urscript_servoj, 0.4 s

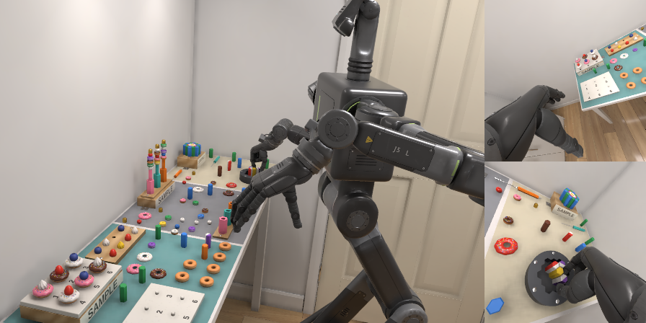R joints -37 17 50 121 27 -69 21, 164 -557 847, -1 2 -100, 66 -75 -2, 10, tips 15 29 124, 15 63 126, 6 45 63, -10 43 56, -22 42 50. L joints 94 116 -79 133 87 -67 19, 276 439 1113, 0 0 -100, -100 0 0, 96, tips 15 12 123, 21 -106 124, 4 -106 125, -13 -107 122, -28 -104 102. Torso joints 367. Base. Camera 409 1195 1503, -9 -94 -33, -99 7 7
servoj([-0.6470, 0.3015, 0.8756, 2.1068, 0.4730, -1.1973, 0.3600]) # right
rq_move(228) # right
set_thumb([0.015, 0.029, 0.124]) # right
set_index([0.015, 0.063, 0.126]) # right
set_middle([0.006, 0.045, 0.063]) # right
set_ring([-0.010, 0.043, 0.056]) # right
set_little([-0.022, 0.042, 0.050]) # right
servoj([1.6479, 2.0165, -1.3858, 2.3214, 1.5144, -1.1645, 0.3394]) # left
rq_move(0) # left
set_thumb([0.015, 0.012, 0.123]) # left
set_index([0.021, -0.106, 0.124]) # left
set_middle([0.004, -0.106, 0.125]) # left
set_ring([-0.013, -0.107, 0.122]) # left
set_little([-0.028, -0.104, 0.102]) # left
set_torso([0.367])
set_base([0.000, 0.000, 0.0000])

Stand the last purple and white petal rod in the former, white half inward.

servoj([-0.6474, 0.3038, 0.8785, 2.1112, 0.4754, -1.2027, 0.3616]) # right
rq_move(224) # right
set_thumb([0.015, 0.028, 0.124]) # right
set_index([0.015, 0.064, 0.126]) # right
set_middle([0.006, 0.043, 0.071]) # right
set_ring([-0.010, 0.041, 0.063]) # right
set_little([-0.022, 0.040, 0.055]) # right
set_base([0.000, 0.000, 0.0001])
